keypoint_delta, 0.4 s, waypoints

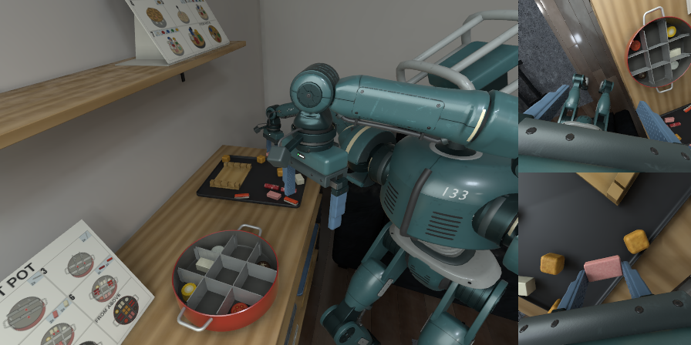R 28 653 1252, -8 100 -4, -53 0 85, 55. L 75 323 414, 0 100 0, -54 0 84, 110. Base. Camera 725, -3 52 85, 100 6 0

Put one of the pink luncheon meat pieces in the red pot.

R487448441505500504500501490 L500500500
